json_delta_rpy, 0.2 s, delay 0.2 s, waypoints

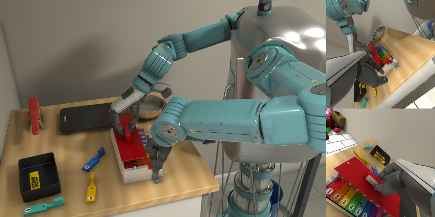R 441 182 103, 0 0 -100, 91 41 0, 5, tips 15 36 124, 23 56 125, 6 56 125. L 331 338 111, 16 7 -98, -40 92 0, 3, tips 15 -33 124, 15 -60 126, 6 -43 74. Base. Camera 233 975 641, 10 -86 -49, -99 -12 0

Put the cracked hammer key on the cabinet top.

{"right": {"position": {"x": 5.4, "y": -26.3, "z": 0.1}, "rotation": {"roll": 0.2, "pitch": 0.1, "yaw": -0.4}, "grip": 0.00, "thumb": {"thumb_x": 6.0, "thumb_y": 40.5, "thumb_z": -23.5}, "index": {"index_x": -3.5, "index_y": -20.5, "index_z": -10.0}, "middle": {"middle_x": -1.5, "middle_y": -20.5, "middle_z": -12.0}}, "left": {"position": {"x": 16.0, "y": -21.4, "z": -1.6}, "rotation": {"roll": 0.0, "pitch": 0.0, "yaw": 0.4}, "thumb": {"thumb_x": -0.3, "thumb_y": 0.7, "thumb_z": 0.1}, "index": {"index_x": 0.0, "index_y": -0.3, "index_z": -0.5}, "middle": {"middle_x": -0.1, "middle_y": 0.8, "middle_z": 0.2}}, "base": {"forward": -0.5, "left": -0.1, "turn_left": 0.0}}
